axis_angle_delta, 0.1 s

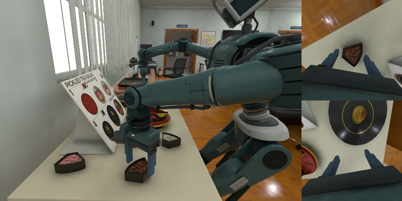R 538 -244 142, -1 1 -100, 31 -95 -1, 76. L 377 410 43, -1 0 -100, 89 -46 -1, 76. Base. Camera 267 783 359, 20 -94 -29, -98 -21 1

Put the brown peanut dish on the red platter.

left position: 0.0 0.0 -0.8; gripper: 3.8
base: 0.0 0.0 0.0
